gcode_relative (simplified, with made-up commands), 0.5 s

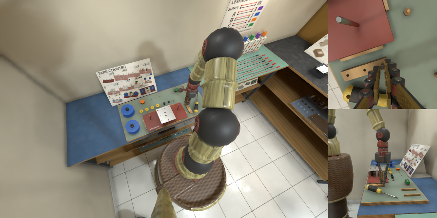R 427 -275 864, 0 0 -100, 93 -37 0, 8. Camera 35 156 1728, 43 -23 -87, -47 -88 0

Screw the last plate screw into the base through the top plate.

G91 G1 X5.8 Y31.3 Z57.0 A0.0 B0.0 C20.0 S5.6
